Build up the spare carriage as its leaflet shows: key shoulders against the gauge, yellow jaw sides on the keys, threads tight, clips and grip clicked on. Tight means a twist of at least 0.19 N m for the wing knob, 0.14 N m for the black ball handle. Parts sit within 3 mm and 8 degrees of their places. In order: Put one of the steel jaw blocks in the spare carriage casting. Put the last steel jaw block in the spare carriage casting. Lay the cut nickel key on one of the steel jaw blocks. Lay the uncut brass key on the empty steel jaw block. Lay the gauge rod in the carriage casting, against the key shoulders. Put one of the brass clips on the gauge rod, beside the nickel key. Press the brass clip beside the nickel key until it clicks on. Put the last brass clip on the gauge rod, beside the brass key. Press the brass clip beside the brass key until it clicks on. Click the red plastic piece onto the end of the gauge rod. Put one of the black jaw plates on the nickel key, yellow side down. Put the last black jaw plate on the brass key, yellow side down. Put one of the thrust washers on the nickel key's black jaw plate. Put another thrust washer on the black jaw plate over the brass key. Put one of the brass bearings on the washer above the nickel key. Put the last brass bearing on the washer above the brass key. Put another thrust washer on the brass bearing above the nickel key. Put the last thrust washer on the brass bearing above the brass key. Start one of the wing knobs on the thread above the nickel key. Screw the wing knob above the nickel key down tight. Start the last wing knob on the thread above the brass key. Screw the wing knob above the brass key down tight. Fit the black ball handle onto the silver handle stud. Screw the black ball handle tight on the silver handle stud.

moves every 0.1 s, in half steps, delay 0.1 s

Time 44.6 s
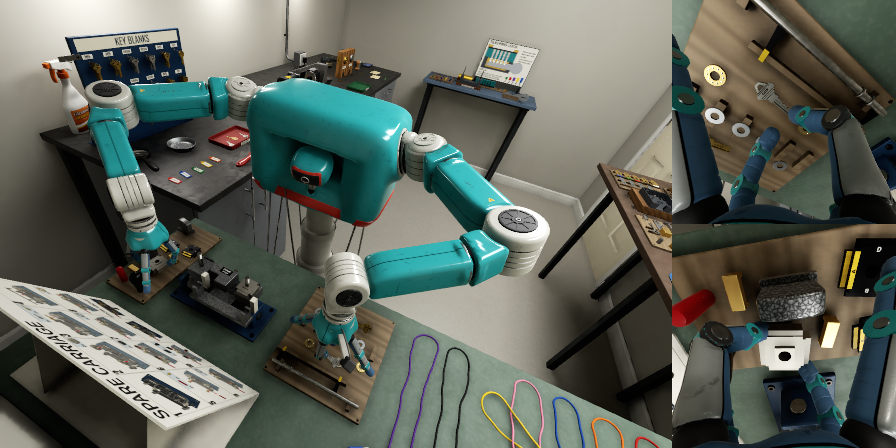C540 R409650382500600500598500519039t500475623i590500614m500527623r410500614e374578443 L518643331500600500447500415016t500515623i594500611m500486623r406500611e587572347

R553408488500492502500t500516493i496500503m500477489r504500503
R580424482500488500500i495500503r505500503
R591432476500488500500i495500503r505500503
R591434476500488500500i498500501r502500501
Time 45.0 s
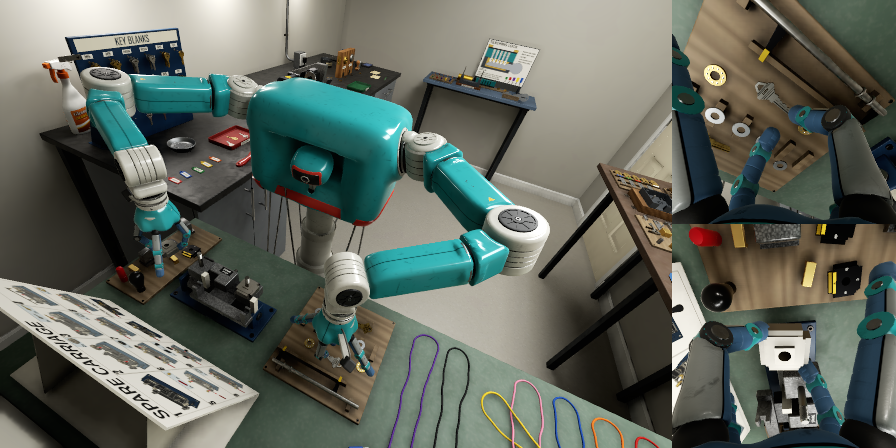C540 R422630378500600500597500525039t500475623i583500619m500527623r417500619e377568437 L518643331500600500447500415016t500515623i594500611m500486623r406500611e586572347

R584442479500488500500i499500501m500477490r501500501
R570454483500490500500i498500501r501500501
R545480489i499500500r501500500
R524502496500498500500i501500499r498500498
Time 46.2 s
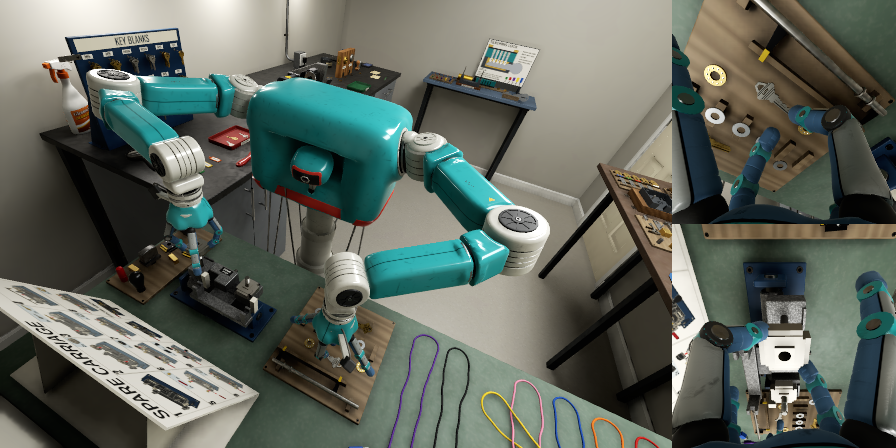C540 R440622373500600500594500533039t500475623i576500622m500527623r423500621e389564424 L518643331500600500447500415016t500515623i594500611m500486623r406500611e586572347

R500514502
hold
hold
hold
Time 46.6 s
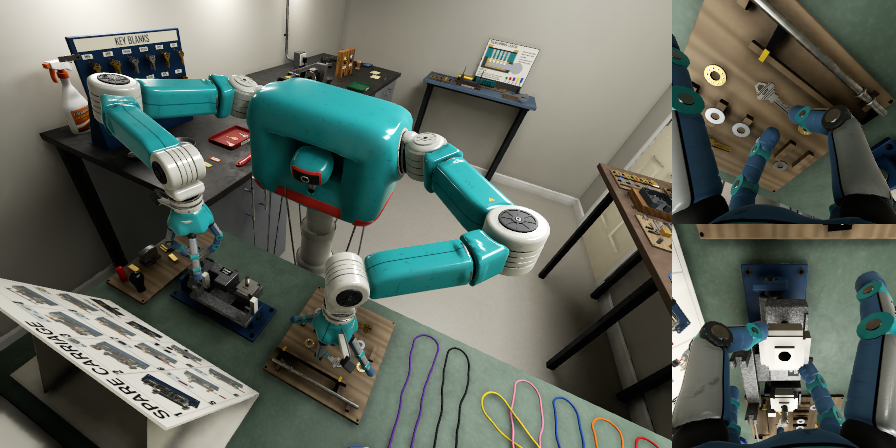C540 R440625373500600500594500533039t500475623i576500622m500527623r424500621e389566424 L518643331500600500447500415016t500515623i594500611m500486623r406500611e586572347

R500510502
R500526502
R500534502
R502534502
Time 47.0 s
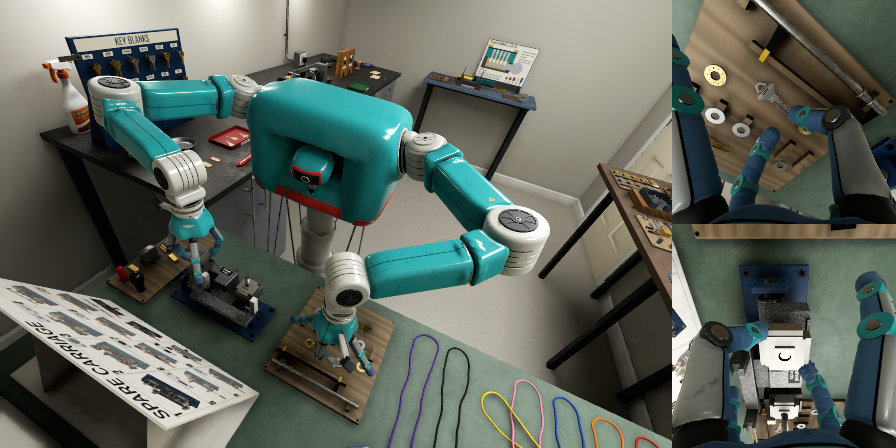C540 R440630373500600500594500533039t500475623i576500622m500527623r424500621e389567424 L518643331500600500447500415016t500515623i594500611m500486623r406500611e586572347

R502528502
R500518502
R498508502
hold
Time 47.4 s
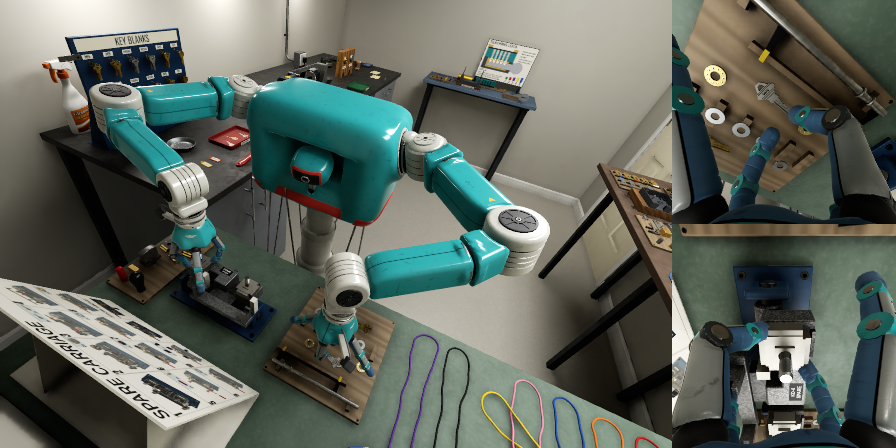C540 R440635373500600500594500533039t500475623i576500622m500527623r421500620e389571423 L519643331500600500447500415016t500515623i594500611m500486623r406500611e586572347

hold
hold
Rt500508497m500488496r502500501 L509516505500498500500
Rt500499500m500499500r501500500 L515534508
Rt500498500m500501500r501500500 L515542508
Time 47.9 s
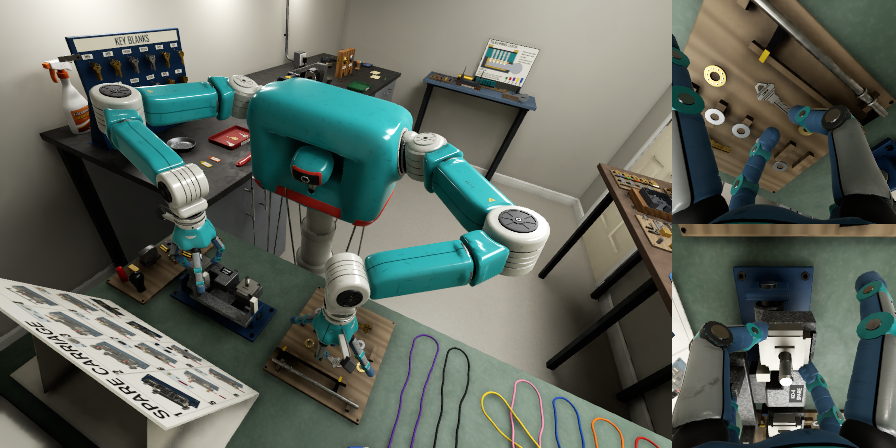C540 R440636373500600500594500533039t500475623i576500622m500527623r420500620e389571423 L519645331500600500447500415016t500515623i594500611m500486623r406500611e587573347

R500494502t500498500m500503500r501500500 L507542505
R500484502t500497500m500504500 L501534504
R500470502t500495500i506500497m500505500r496500498 L500522502
R500458502t500495500i512500493r493500496
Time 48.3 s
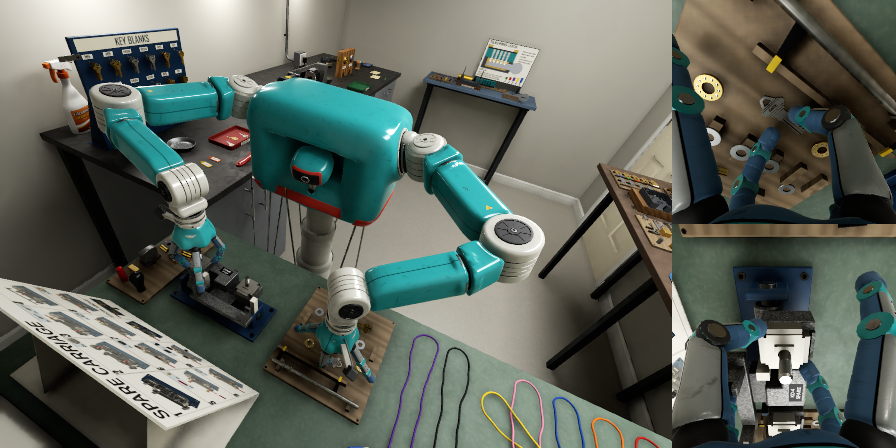C540 R440635373500600500594500533044t500472623i576500622m500529623r420500619e389571423 L521653332500600500447500415016t500515623i594500611m500486623r406500611e588578347

R503454504r486500492 L502500502
R502460502i511500493r490500494
R502470502i510500493r491500494
R500484500i508500494r496500496
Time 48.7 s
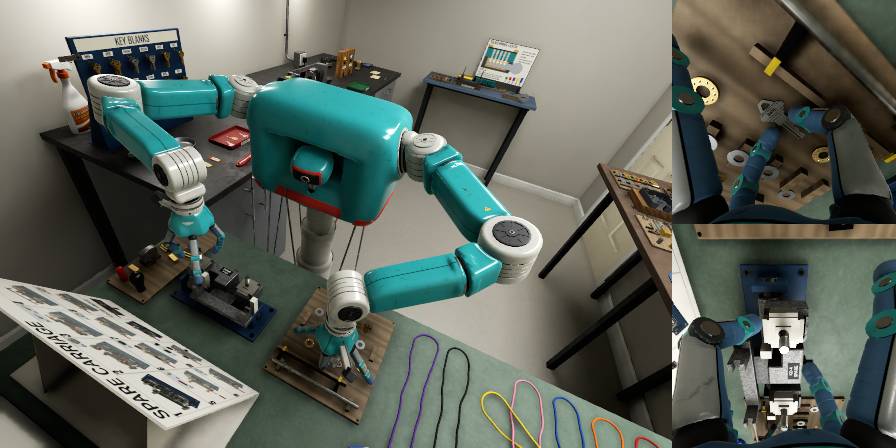C540 R440626373500600500594500533054t500467623i587500615m500533623r409500613e389566424 L521655332500600500447500415015t500515623i594500611m500486623r406500611e587578347

Ri506500495r497500497 Lt500499500
Rr497500497
hold
Lt500496500i502500498m500503500r498500498
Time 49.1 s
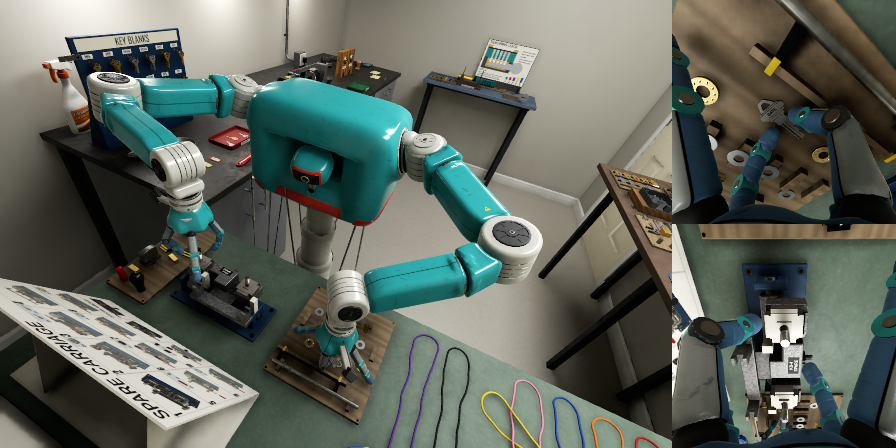C540 R440624373500600500594500533054t500466623i595500610m500534623r407500612e389565424 L521655332500600500447500415015t500514623i594500611m500486623r406500611e587578347

Lt500495500m500504500
Lt500495500m500505500
Lt500495500m500505500
Lt500495500m500505500
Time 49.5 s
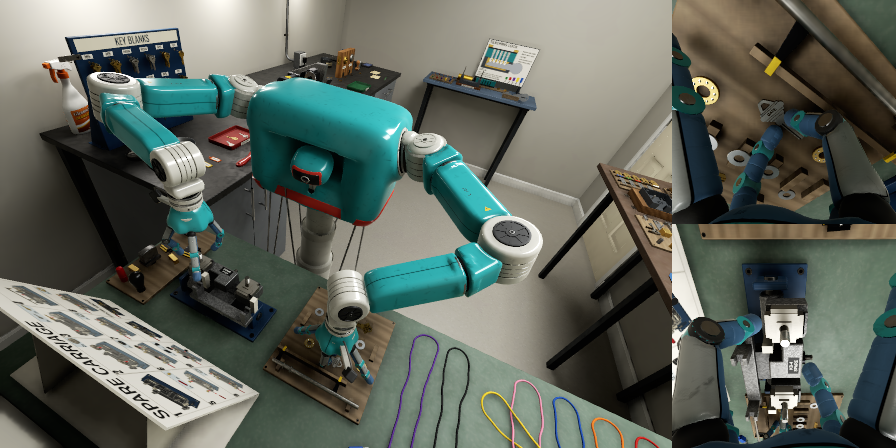C540 R440624373500600500594500533054t500466623i596500609m500534623r407500612e389565424 L521655332500600500447500415006t500509623i593500611m500490623r407500611e587578347

Lt500495500m500505500r497500497
Lt500495500m500505500
Lt500499499m500503499
Lt500496497i502500498m500507496r498500498
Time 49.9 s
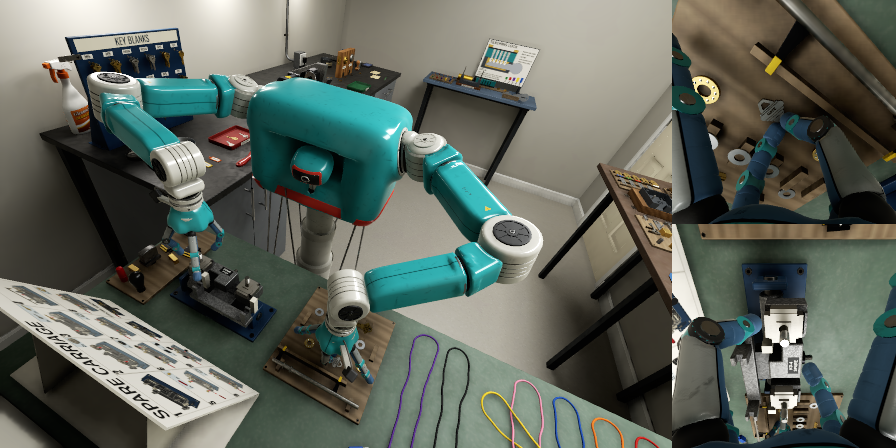C540 R440624373500600500594500533054t500466623i596500609m500534623r407500611e389565424 L521655332500600500447500415000t500505624i593500611m500492624r407500611e588578347

Lt500495496i499500501m500510494r501500501
L500502500i497500502r503500502
Li496500503r504500503
Li496500503m500508495
Li495500504r505500503
hold
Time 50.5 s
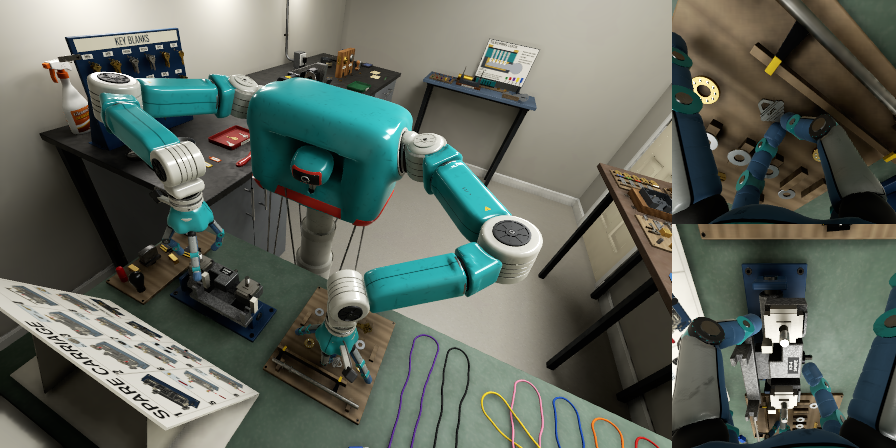C540 R440624373500600500594500533054t500466623i596500609m500534623r407500611e389565424 L521655332500600500447500415000t500505623i589500614m500493623r411500614e587578347

R500494502500498500500 Li497500502r505500503
R494480503500494500500 L502498500i499500500r505500503
R483468505500486500500 L502492500i501500499r505500503
R449484510500458500500 L500472502
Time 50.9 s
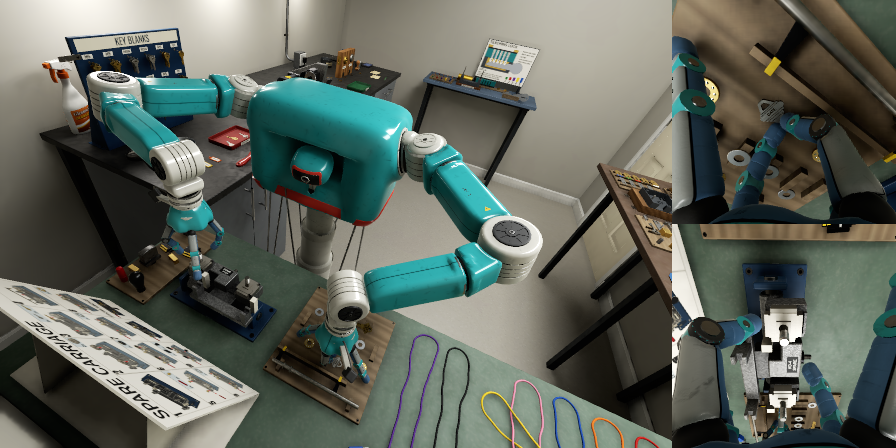C540 R439623373500600500594500535054t500466623i596500609m500534623r407500611e389565424 L521655332500600500447500415000t500505623i584500618m500493623r416500618e587578347

R414510517500426500500 L497444505
R388524521500408500500 L479416511500498500500
R382526522500402498500 L460402518500496500500
R384526522498400498500e455512566 L432414531500496500500
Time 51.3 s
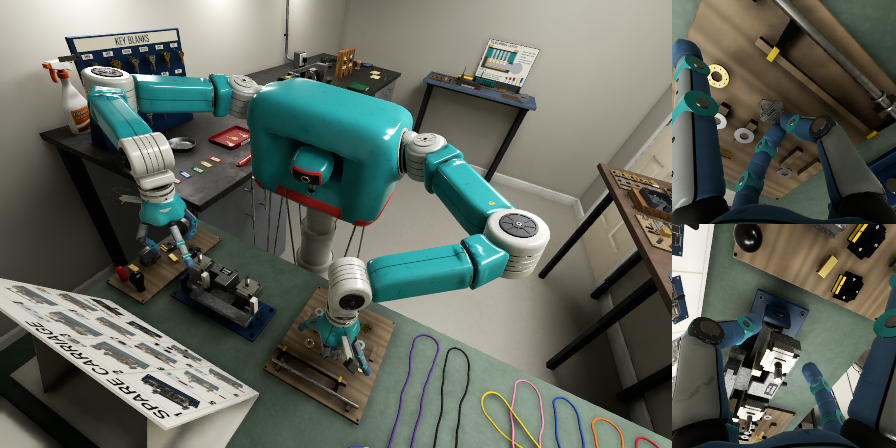C540 R422623376499600500567500574054t500466623i596500609m500534623r407500611e380566434 L519645333500600500448500415000t500505623i583500619m500493623r420500620e588573347

R388526521498402500500 L407434541500494500500
R400522519500414500500 L394444547500494500500
R420520516500430500500 L392446547500494500500e399472499
R451520510500456500500 L394448547500492500500
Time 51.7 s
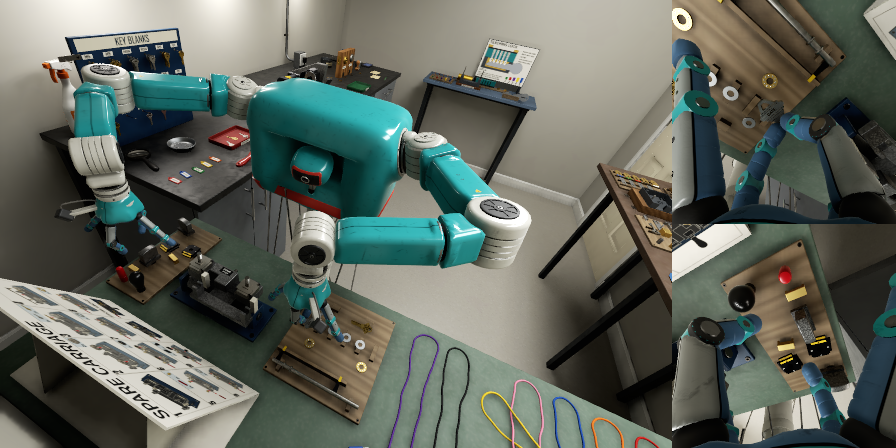C540 R398630380500600500503500600054t500466623i596500609m500534623r407500611e372569447 L500629341500600500451500413000t500505623i583500619m500493623r420500620e572567345

R479522505500480500500 L398450546500492500500
R494514503498492502500 L409468540500494500500
L426490534
R502496502500500500500 L459512521
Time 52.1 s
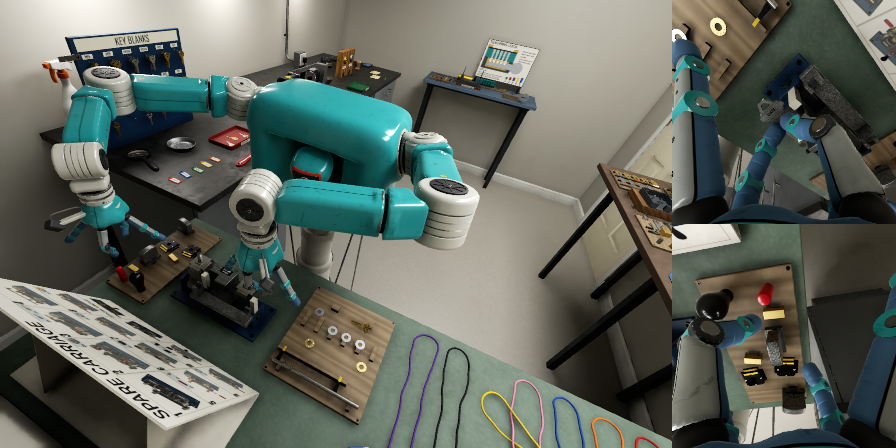C540 R391634381500600500481500598054t500466623i596500609m500534623r407500611e370572450 L478620350500600500456501410000t500505623i583500619m500493623r420500620e550562348

L487526508
L502522502500498502500
hold
hold
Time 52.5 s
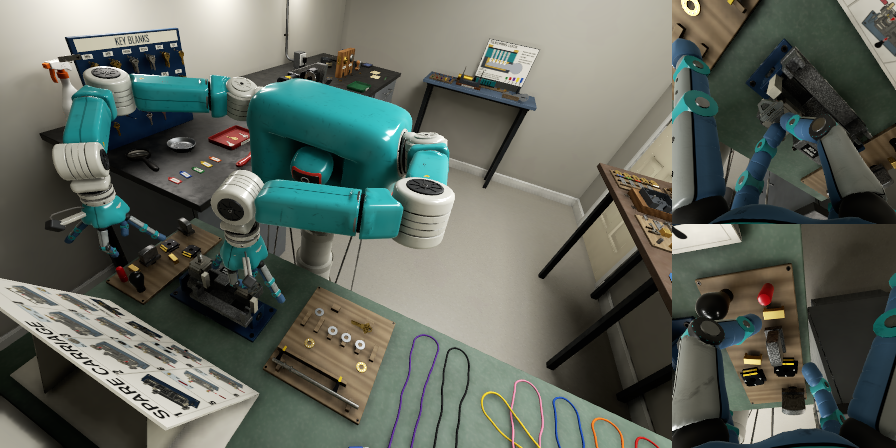C540 R391634381500600500481500598054t500466623i596500609m500534623r407500611e370572450 L473624352500600501457501410000t500505623i583500619m500493623r420500620e544565349

L500496502
Rr498500498
Rt500494502i497500503m500506502r501500501
Rt500482503i490500508m500518503r508500505
R500498502t500472502i482500512m500531501r515500509
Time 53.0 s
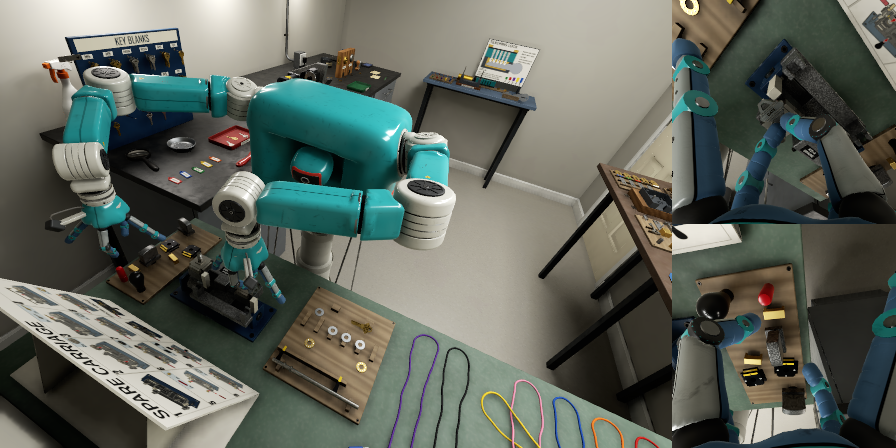C540 R391634381500600500481500598056t500465624i596500609m500534624r408500612e370572450 L473624352500600501457500410000t500505623i584500618m500493623r420500620e545565349

Rt500469498i479500512m500533498r517500509
Rt500479497r513500506
Rt500487497m500513497
Rt500494499r503500502
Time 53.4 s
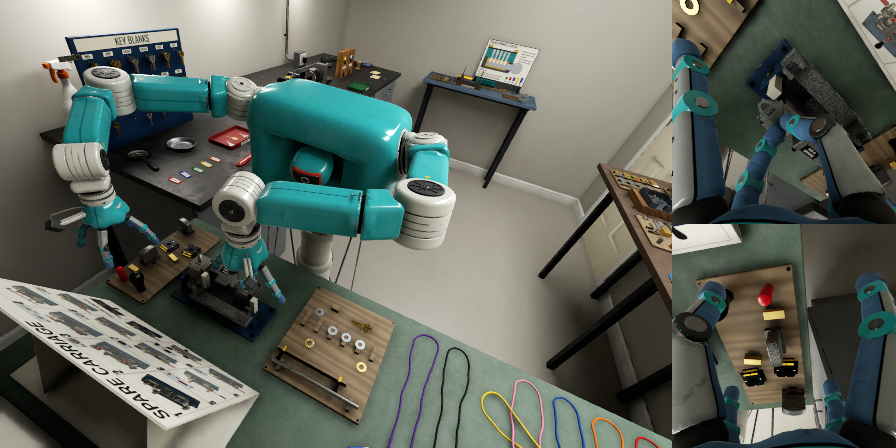C540 R391634381500600500481500598125t500431624i575500622m500569624r425500622e370572450 L473624352500600501457500410000t500505623i584500618m500493623r420500620e545565349

hold
hold
Rt500505500i494500500m500496500r505500500 L502512500
Rt500512500i487500501m500488500r513500500 L506524497500498500500
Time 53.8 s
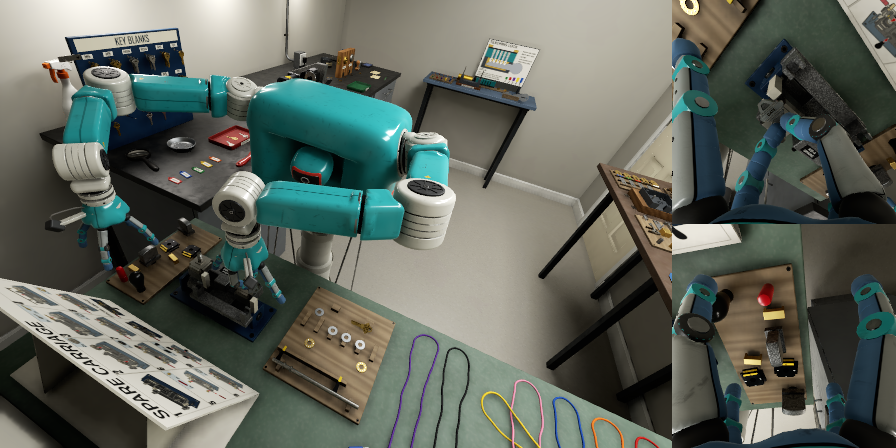C540 R391634381500600500481500598126t500427623i573500623m500572623r426500623e370572450 L473624352500600501457500410000t500505623i584500618m500493623r420500620e545565349

Ri487500500m500488500 L506528497
Rt500510500i488500500m500489500r511500500 L504526499
Rt500507500i489500500m500489500r511500500 L502520502
Rt500506500i488500500m500489500r511500500 L502514502
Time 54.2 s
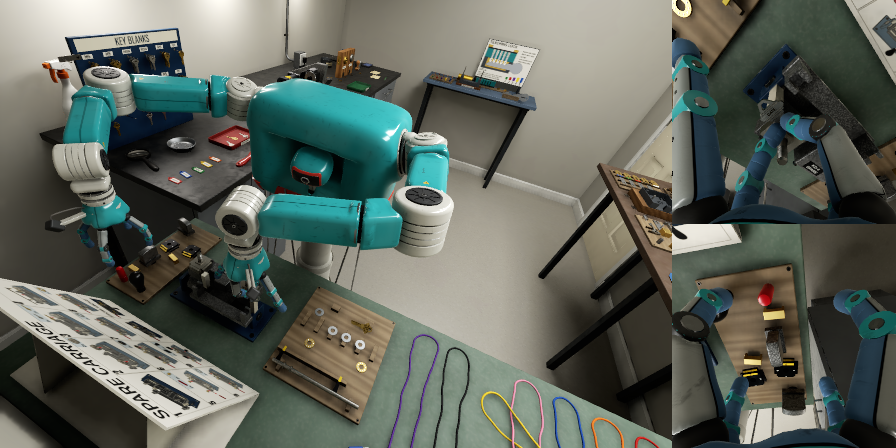C540 R391634381500600500481500598105t500440624i558500623m500559623r441500623e370572450 L474631351500600501458501409000t500505623i584500618m500493623r420500620e545568349

Rt500505500i488500500m500489500r511500500 L502508502
Rt500506500i488500500m500489500r511500500 L503502504
Rt500507500i488500500m500489500r511500500
Rt500508500i488500500m500488500r512500500
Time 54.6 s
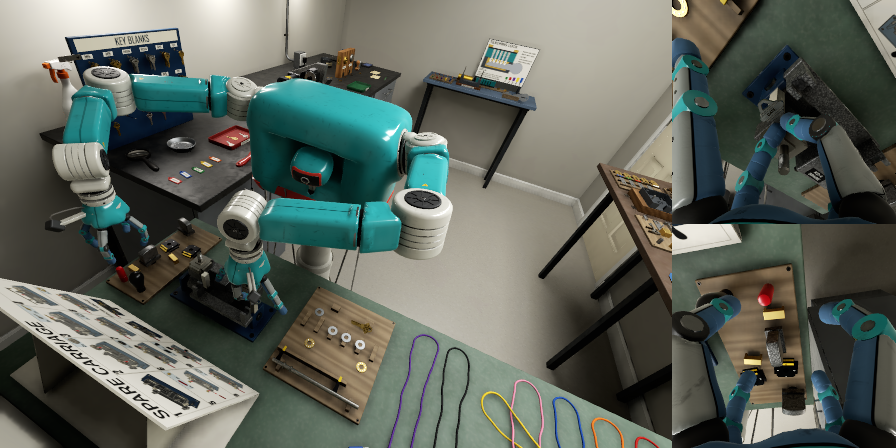C540 R391634381500600500481500598085t500448624i544500623m500546623r454500623e370572450 L474633351500600501458501409000t500505623i584500618m500493623r420500620e545569348

Rt500509500i488500500m500488500r512500500
Rt500509500i488500500m500488500r512500500
Rt500510500i488500500m500487500r513500500
Rt500512500i489500500m500487500r513500500
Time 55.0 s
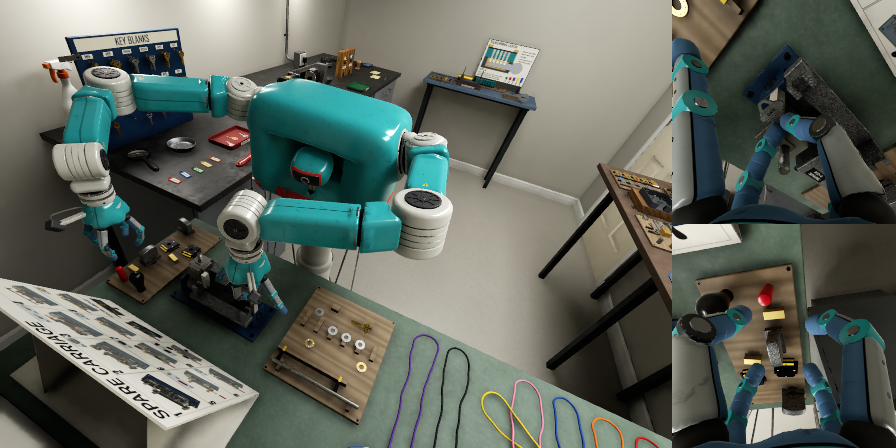C540 R391634381500600500481500598062t500458624i531500623m500533624r467500624e370572450 L474633351500600501458501409000t500505623i584500618m500493623r420500620e545569348

Rt500513500i494500500m500494500r506500500
Rt500513499i495500499m500494499r506500499
Rt500503499i496500499m500495499r505500499
Rt500506498i489500496m500488496r513500496 Lt500495497m500508496
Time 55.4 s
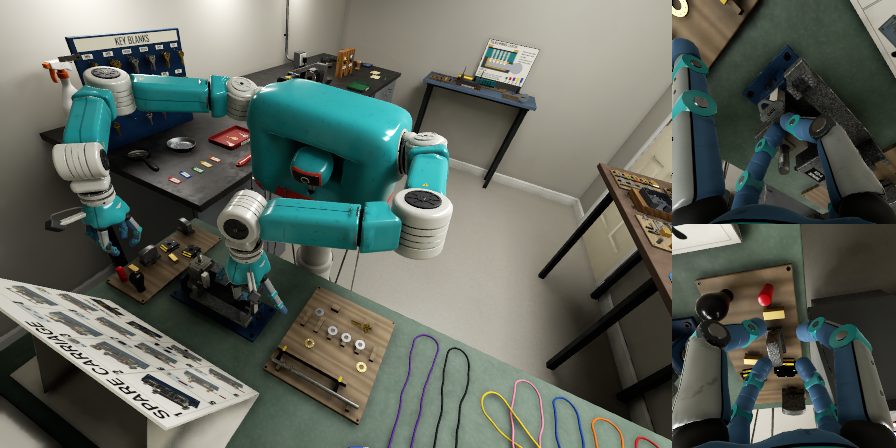C540 R391634381500600500481500598037t500473623i523500623m500523623r476500623e370572450 L474633351500600501458501409000t500505623i584500618m500493623r420500620e545569348

Rt500505500i499500500m500499500r501500500 Lt500500499i504500497m500502498r494500497
Rt500507498i494500497m500494497r506500497 Lt500507500i509500493m500495500r489500493
Rt500499501i505500502m500505502r495500502 Lt500511500m500492500r489500492
Rt500501500 Lt500510501i508500494m500491501r493500494
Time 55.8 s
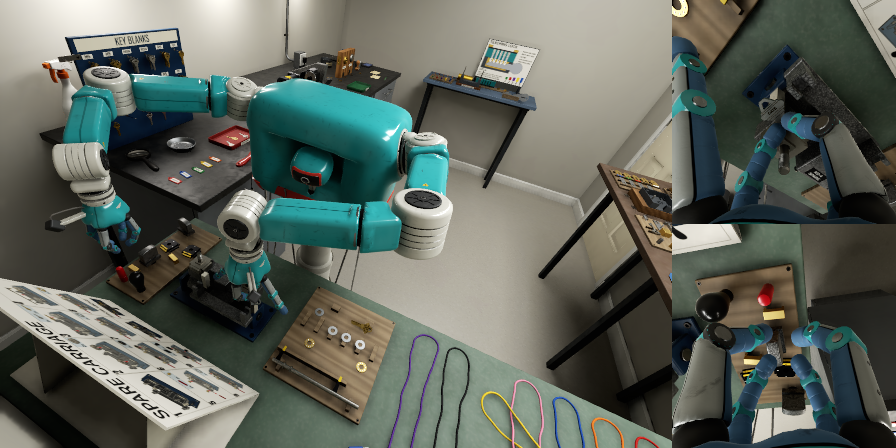C540 R391634381500600500481500598026t500478622i517500621m500517621r483500621e370572450 L474633351500600501458500409003t500508622i586500616m500492622r412500616e545569348

Rt500500501 Li505500496r495500496
Ri502500501
Rr499500500 Li503500497
hold
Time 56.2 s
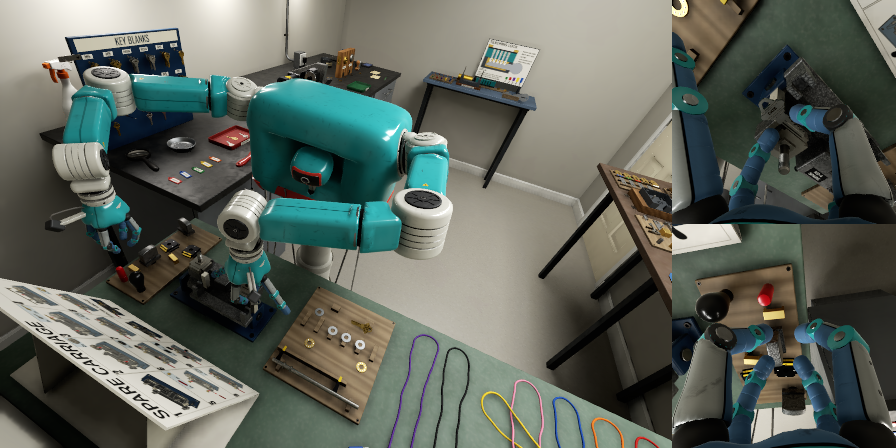C540 R391634381500600500481500598030t500478623i521500623m500522623r478500623e370572450 L474633351500600501458500409019t500516623i591500613m500484623r409500613e545569348

Li504500497r497500497
L500488502i503500497r497500497
L500468502r497500497
L510452502i503500497r498500498
L535446503504498497500i503500498r498500498
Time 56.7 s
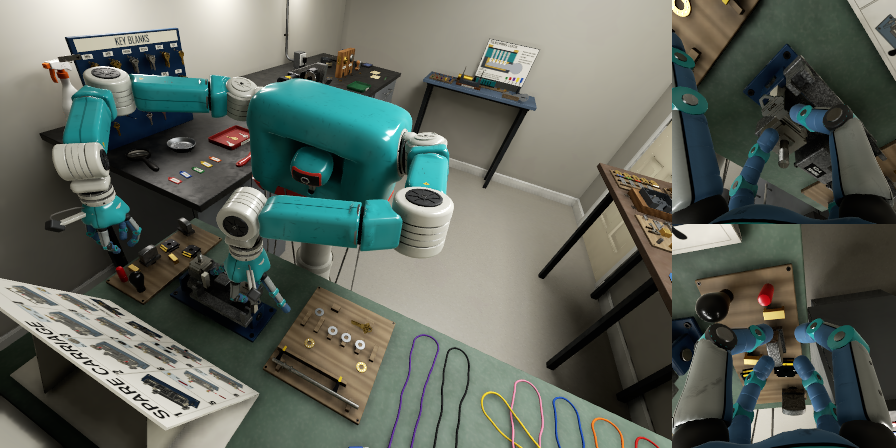C540 R391634381500600500481500598030t500478623i522500623m500522623r478500623e370572450 L474630351500600501458501409019t500516623i591500613m500484623r408500612e545568349

L563456502508498497500
L589492502508498497500
L606522502509498495500i504500496
L610534503511498494500i503500497
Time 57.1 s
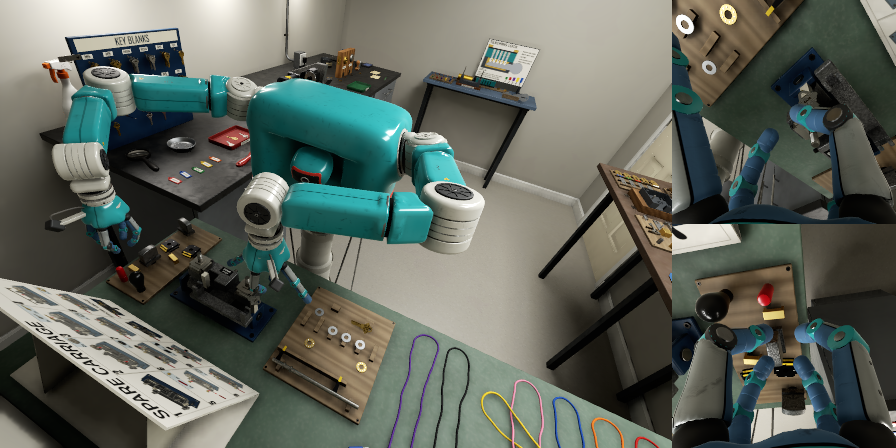C540 R391634381500600500481500598030t500478623i522500623m500522623r478500623e370572450 L486623352501600504459505409019t500516623i593500611m500484623r410500614e557564346

L610534503511498494500
L610534503511498494500
L610534503511498494500
L608534504511498494500
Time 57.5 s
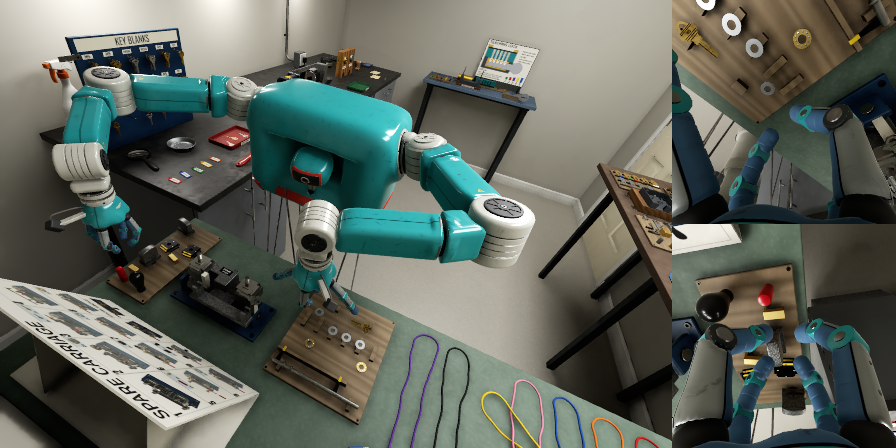C540 R391634381500600500481500598030t500478623i522500623m500522623r478500623e370572450 L510631353505599513461514409019t500516623i596500609m500484623r410500614e579568346

L604532502511498494500
L591528502509498495500
L571524503507498495500e552500520
L541524502e524502511
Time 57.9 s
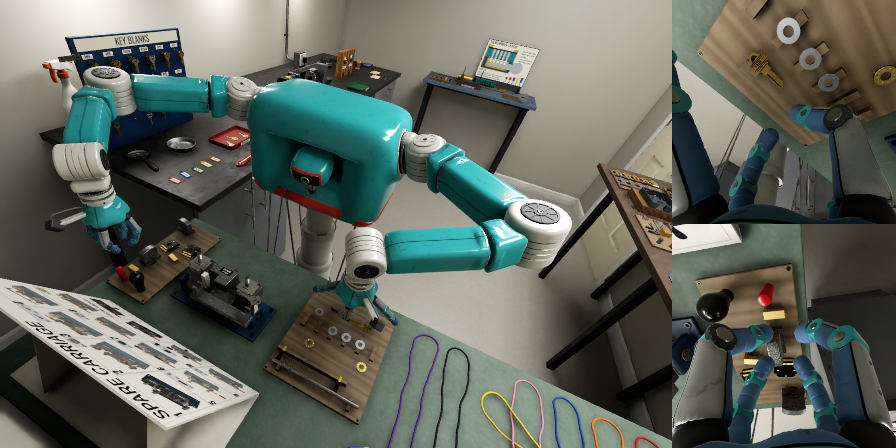C540 R391634381500600500481500598030t500478623i522500623m500522623r478500623e370572450 L533638353508597521464522410019t500516623i596500608m500484623r410500614e598570351

L516522502
L504512501
hold
hold
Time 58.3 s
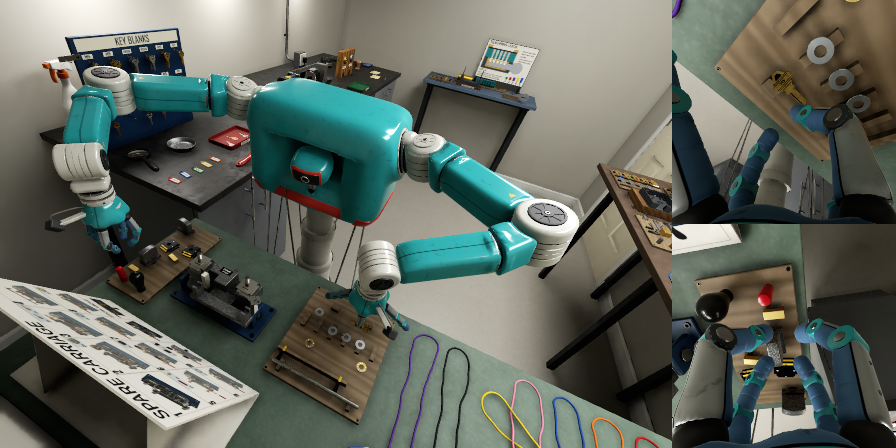C540 R391634381500600500481500598030t500478623i522500623m500522623r478500623e370571450 L538643354510597523464525410019t500516623i596500608m500484623r410500614e601571352

L499512496512504496500
L499528492521506491500
L499540494519506491500
L502542498
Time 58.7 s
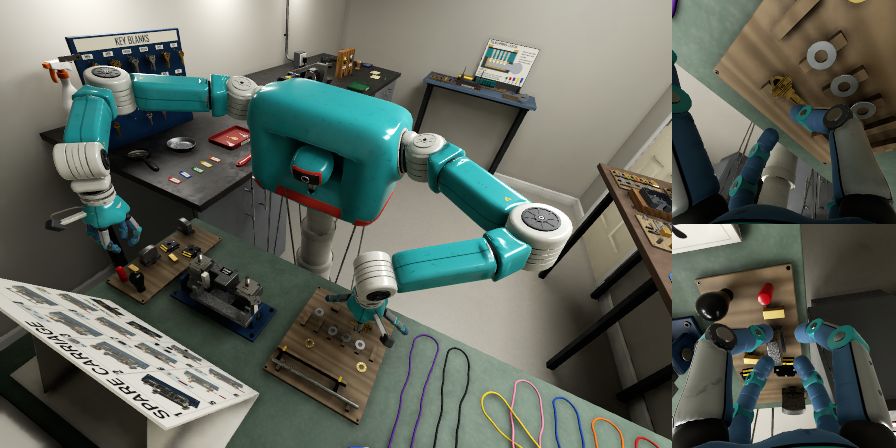C540 R391634382500600500481500598030t500478623i522500623m500522623r478500623e370571450 L538646353513594530463533413019t500516623i596500608m500484623r410500614e598574351

L502534502502500500500
L500520502500500500500
L500510502
L500502500
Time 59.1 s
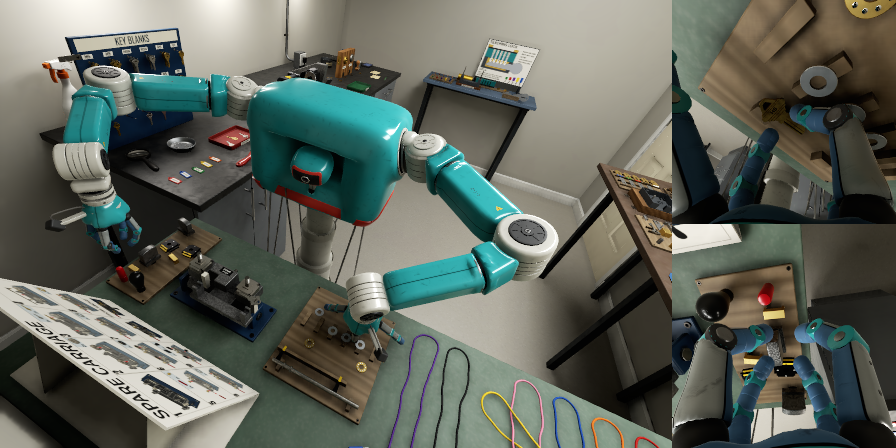C540 R391634382500600500481500598030t500478623i522500623m500522623r478500623e370571450 L538654352516593534463537415019t500516623i596500608m500484623r410500614e596579350

hold
hold
Lt500498501m500504500r494500495
Lt500497501m500505500
Lt500497501m500505500
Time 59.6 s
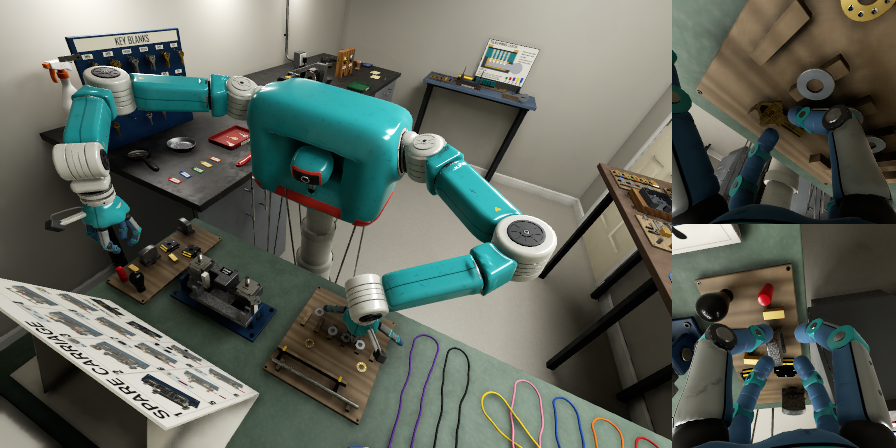C540 R391634381500600500481500598030t500478623i522500623m500522623r478500623e370571450 L538654352516593534462537415017t500514622i596500608m500484623r410500614e595579350

Lt500496501m500505500
Lt500496500m500505500
Lt500495500m500505500
Lt500498499m500503498
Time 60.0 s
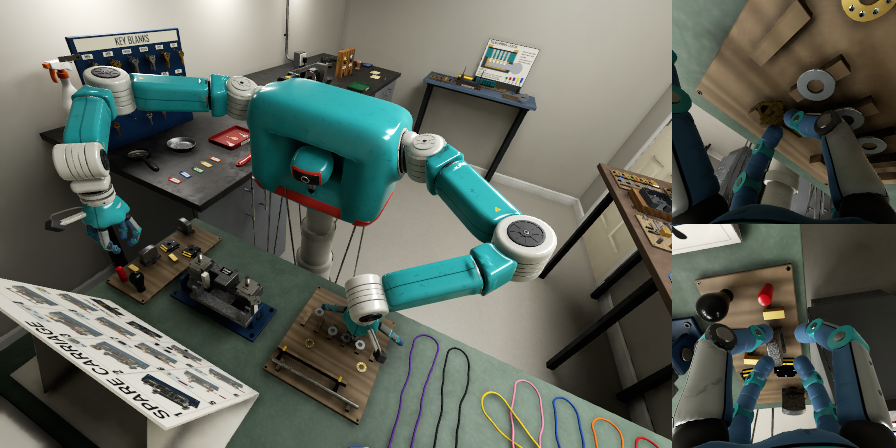C540 R391634381500600500481500598030t500478623i522500623m500522623r478500623e370571450 L538654352516593534463537415007t500509623i596500608m500489624r404500609e595579350

Lt500496497i497500503m500508495r501500501
Lt500496497i495500504m500509494r504500504
Lt500496498i495500504m500509496r506500505
Li495500504r506500505
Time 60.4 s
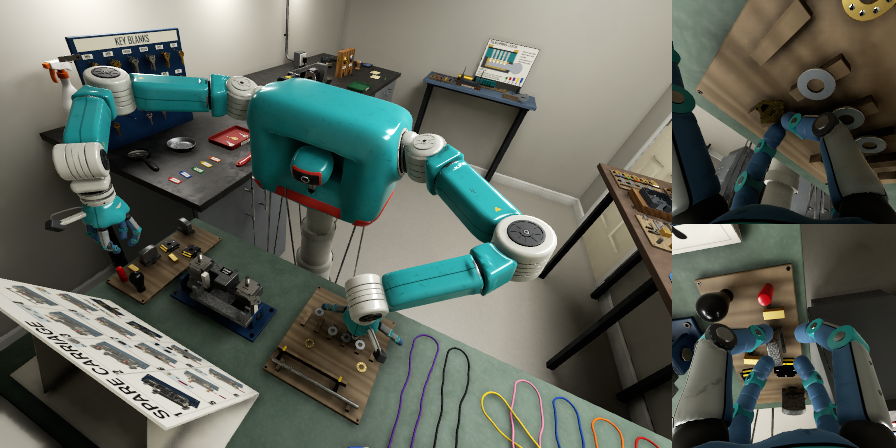C540 R391634381500600500481500598030t500478623i522500623m500522623r478500623e370571450 L538654352516593534463537415000t500506622i594500610m500493622r405500610e595579350

Li495500504r505500504
Li495500504r505500503
Li494500504r503500502
L502498502
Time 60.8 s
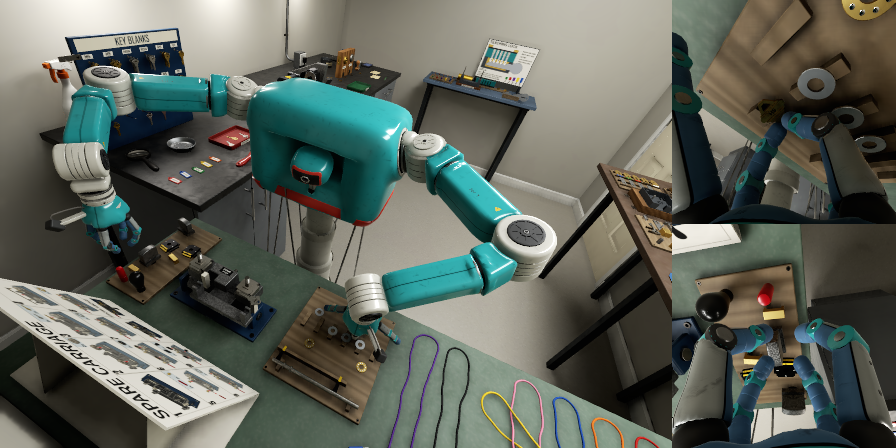C540 R391634382500600500481500598030t500478623i522500623m500522623r478500623e370571450 L538654352516593534463537415000t500507623i589500614m500494622r411500614e595579350

L502494502i496500503r504500502
L500488502t500495497i496500502
L500482502
L500480502i500500499r505500502
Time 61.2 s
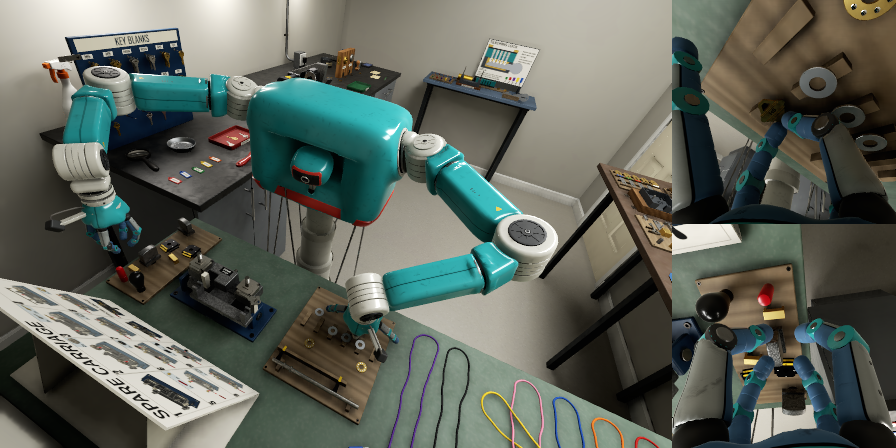C540 R391634381500600500481500598030t500478623i522500623m500522623r478500623e370571450 L538653352516593534463537415000t500507623i584500618m500494622r416500618e596578350

L500476502i498500501r504500502
L500462502
L492448503
L455442509496500503500
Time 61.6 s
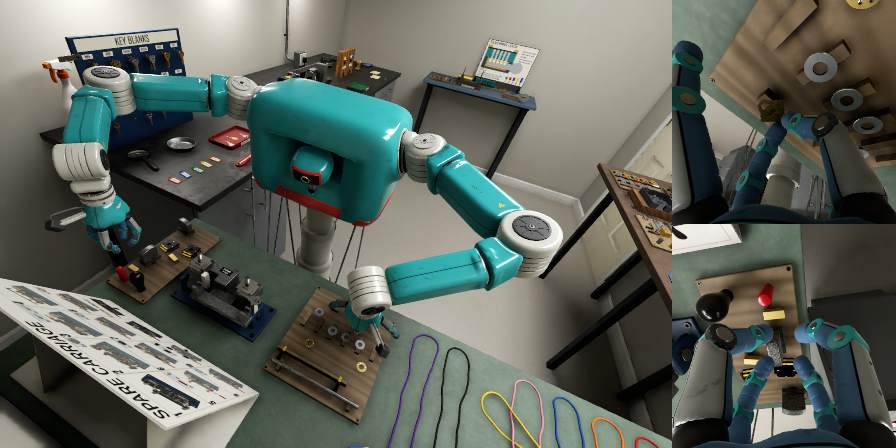C540 R391634381500600500481500598030t500478623i522500623m500522623r478500623e370571450 L538648352516593534462537415000t500507623i581500619m500494622r421500620e597575350

L415444515490500503500
L392450519488502504500
L386456520489502506500e404482480
L384458522489500508500e399480487
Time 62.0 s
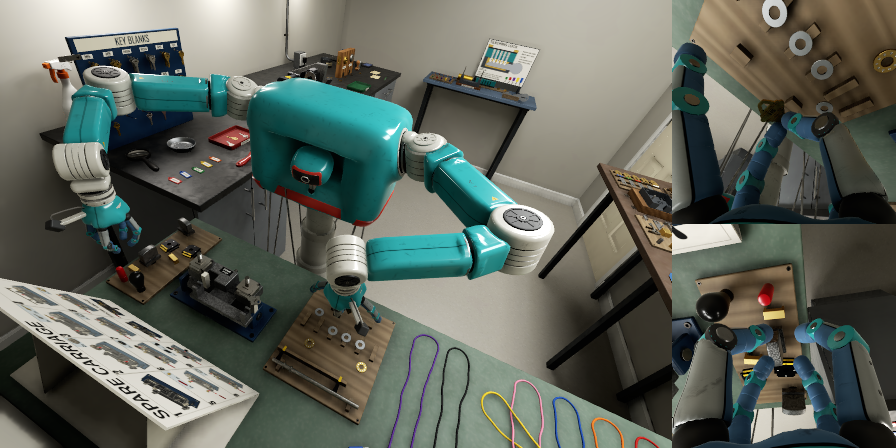C540 R391634381500600500481500598030t500478623i522500623m500522623r478500623e370571450 L526638354514595529462532414000t500506623i580500620m500494622r421500620e585572347

L384458522487500508500
L384460522487500506500
L382458520487502506500
L384460520489502506500
